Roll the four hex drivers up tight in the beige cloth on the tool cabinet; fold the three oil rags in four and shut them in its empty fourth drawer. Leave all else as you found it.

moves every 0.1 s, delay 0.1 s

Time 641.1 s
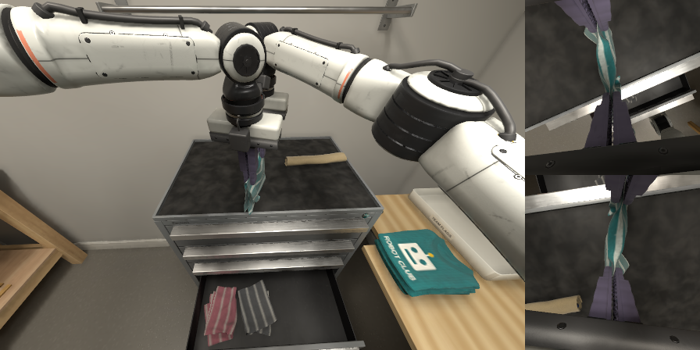C540 R499573359499600505403497525004e548521301 L492574331501599514597503475004e425506288 E497540

R515496490497514503500 L499496495500514502500
R515497490497514502500e525497500 L499497495500515502500e497497498
R514497489497514502500e525496498 L499498495500515502500
R514498489499514503500 L500498496501514502500
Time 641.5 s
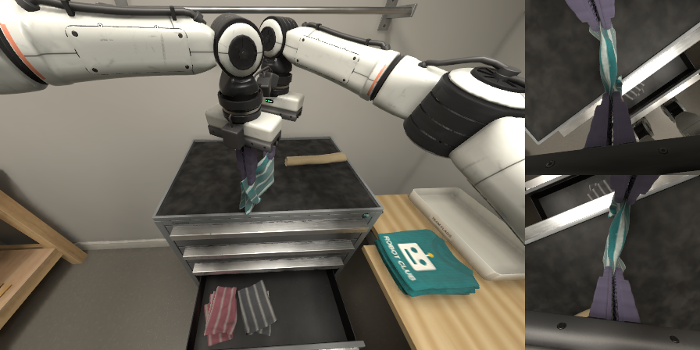C540 R506571353495600501413495548004e563520302 L492572328501599514587506452004e423505287 E497540

R514499490500514503500 L501498497501514502500
R514499489501514503500 L501498497502514502500
R513499488501514503500 L502499496502514503500
R513499487501514504500 L503499496502514503500
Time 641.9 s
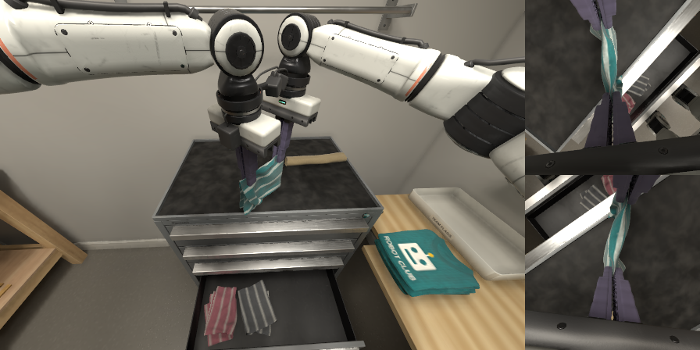C540 R512571348491599505425490566004e576520300 L492571327501599516575510434004e422506287 E497540

R514499486501514504500 L503500497502514503500
R514499486501514503500 L503500497502514502500
R513499485501514503500 L503499496502514502500e499497498
R512499485501514503500 L504499496502514502500
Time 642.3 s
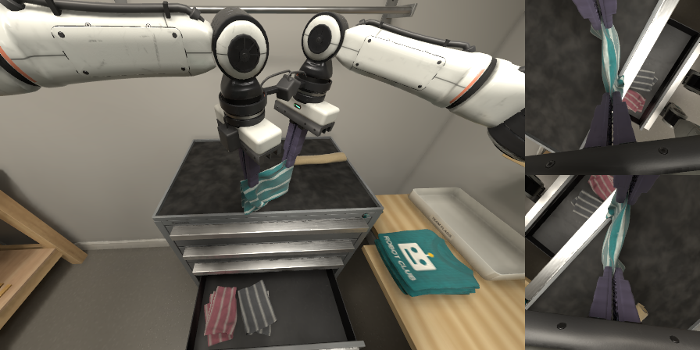C540 R517570343487599509440485578004e586521298 L494571326501598519561514422004e422506287 E497540

R513499484501514503500 L505500496503514503500
R513500484502514502500e524496487 L505500495504513502500
R513500484504513501500e521494487 L506500494504513501500
R513499482505513500500e519497488 L506500494505514501500
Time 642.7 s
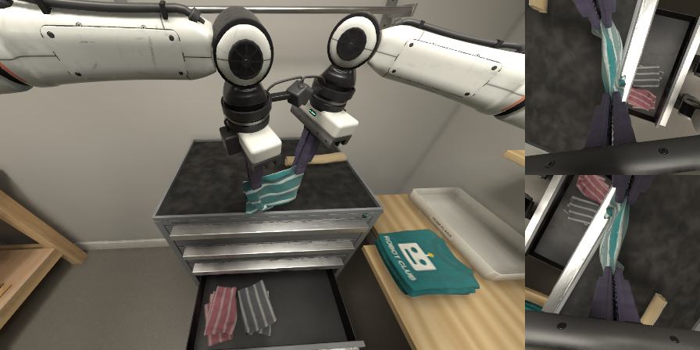C540 R523570335485598517460479589004e599520292 L496571323503597524540521411004e422505286 E497540

R512500482505514500500e518498488 L507500494505514501500
R513500481504514501500 L508500494505513501500
R513500480504513501500 L508500493505513501500
R512500479505513500500 L509500492505513501500
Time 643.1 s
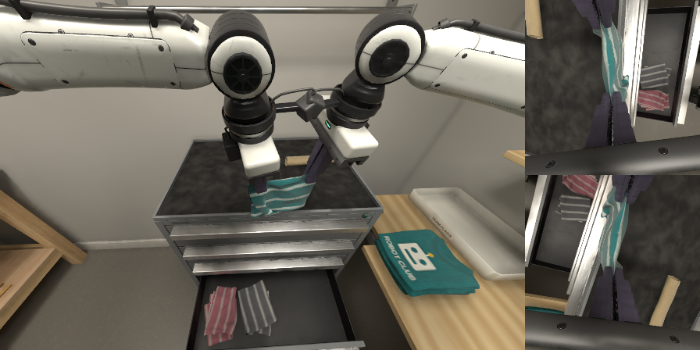C540 R529570326488596527480471594004e607520286 L500571321508595531520529407004e421505286 E497540

R511500479504513500500 L509500491504513501500
R509500484503510500500 L507500493503510501500
R505500491502506500500 L504501496502506501500
R502500496
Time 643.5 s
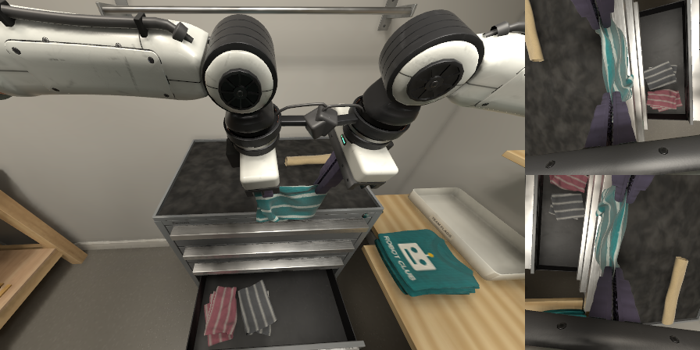C540 R532570320492594534494466594004e610519283 L503571318511593535506534406004e421505286 E497540

L500500500
hold
hold
hold
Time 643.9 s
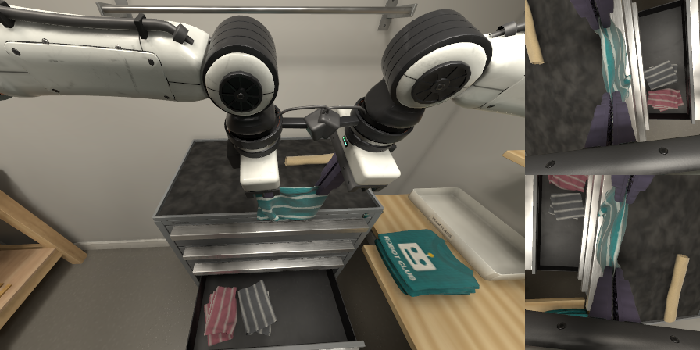C540 R532570319493594534494466594004e610519283 L503571318511593534506534406004e421505286 E497540

B493500500
B481500500
B466500500
B454500500
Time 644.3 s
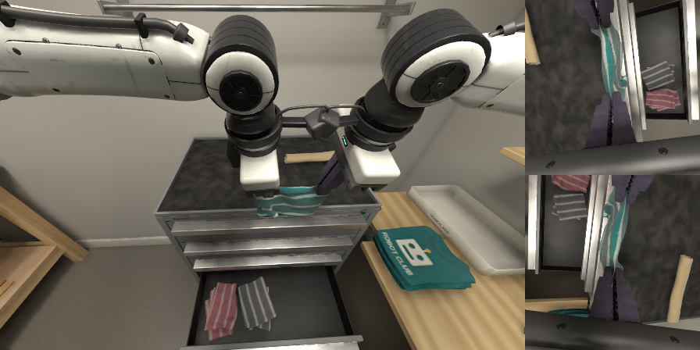C540 R532570319493594533494467594004e610519284 L503571317511593534506533406004e421504287 E497540

B446500500
B443500500
B444500500
B449500500
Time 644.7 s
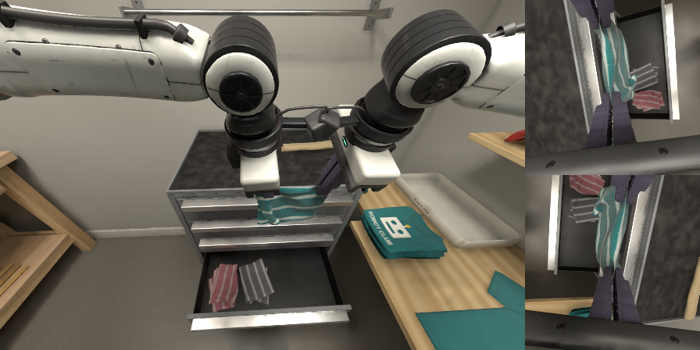C540 R532570319493594534494466594004e610519283 L503571318511593535506534406004e421505286 E497540

B459500500
B473500500
B488500500
hold
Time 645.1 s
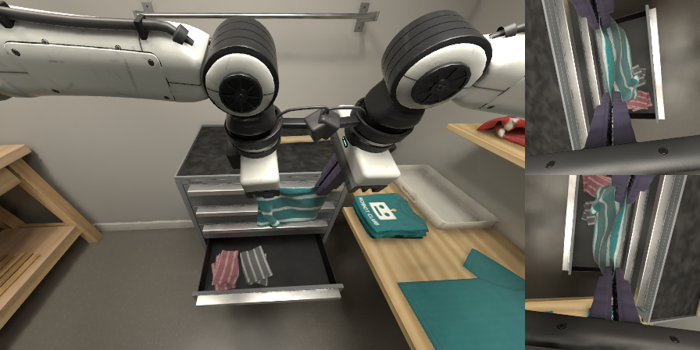C540 R532570319493594534494465594004e610519284 L503571318511593535506535406004e421505287 E497540

hold
hold
hold
hold
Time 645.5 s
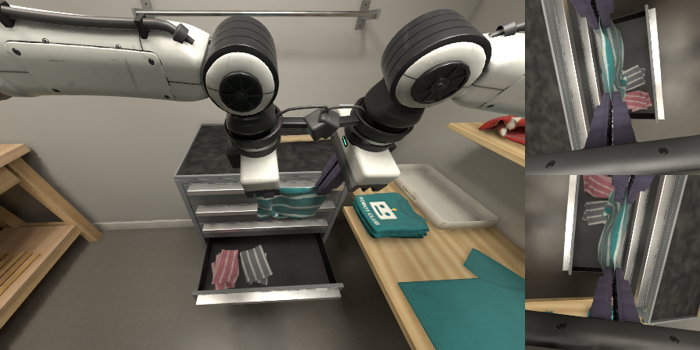C540 R532570319493594534494466594004e610519283 L503571318511593534506534406004e421505286 E497540

hold
hold
R500502500 L500502500
R500506500e500506500 L500506500e500506500
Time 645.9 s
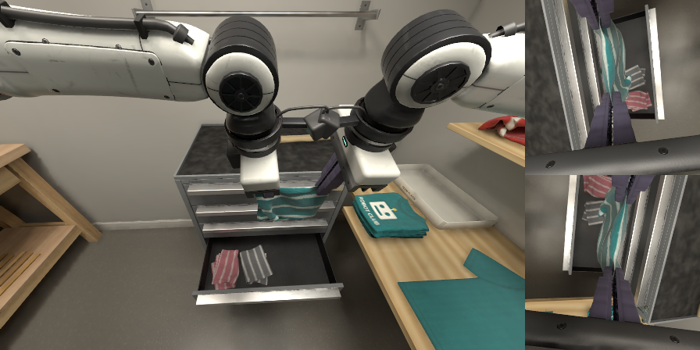C540 R532570319493594534494466594004e610519283 L503571318511593535506534406004e421505286 E497540

R500511500e500512500 L500512500e500512500
R500516500e500517500 L500516500e500517500
R500521500e500520500 L500520500e500520500
R500525500e501523500 L500525500e500523501
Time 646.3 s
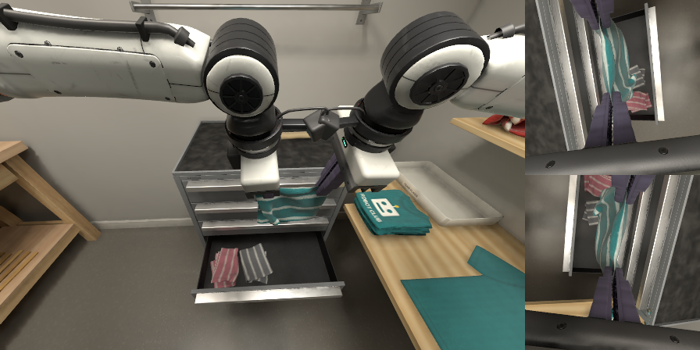C540 R532571319493594534494466594004e610519283 L503571318511593535506534406004e421505286 E497540

R500525500e501523500 L500526500e500523501
R500522500e501522500 L500522500e500521500
R500520500e500521500 L500520500e500520500
R500520500e500520500 L500519500e500520500
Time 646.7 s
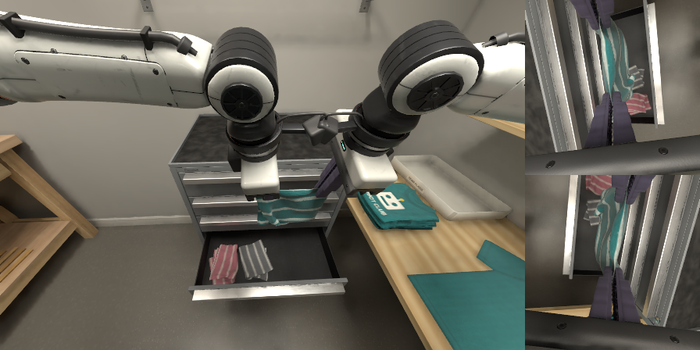C540 R532572319493594534494466594004e610520283 L503572318511593535506534406004e421505287 E497540

R500521500e500520500 L500521500e500520500
R500519500e500520500 L500520500e499520500
R500519500e500520500 L500519500e499520500
R500519500e500519499 L500518500e499519499
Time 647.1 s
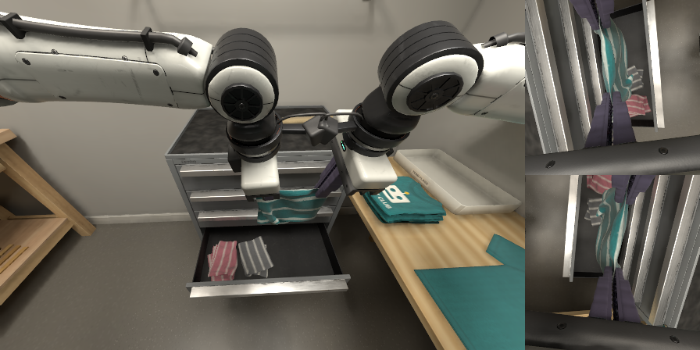C540 R532572319493594534494466594004e610520283 L503573318511593535506534406004e421506287 E497540

R500522500e500521500 L500521500e500521500
R500522500e500521500 L500522500e500521500
R500521500e500521500 L500521500e499521500
R500519500e500520500 L500519500e499520500
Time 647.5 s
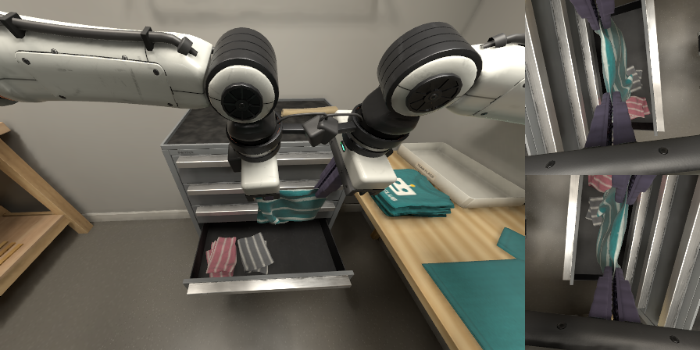C540 R532572319493594534494466594004e610519283 L503573318511593535506534406004e421505286 E497540

R500519500e500520500 L500519500e499520500
R500519500e500520500 L500520500e499520500
R500519500e500520500 L499520500e499520500
R500519500e500519499 L499519500e499519500
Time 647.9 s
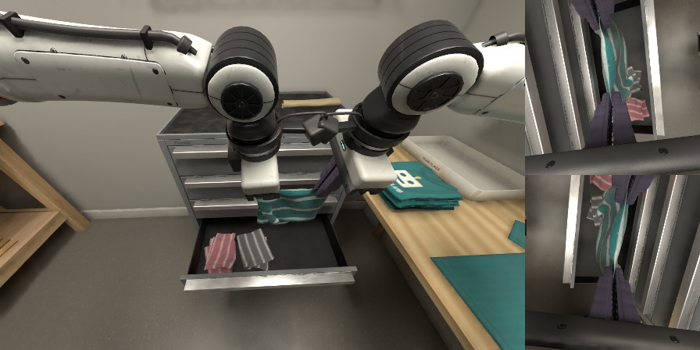C540 R532572319493594534494466594004e610520283 L503572318511593535506534406004e421505286 E497540

R500518500e500519499 L500517500e500518499
R501514500e500518499 L500514500e500517498
R501509500e500512499 L500509500e500512499
hold
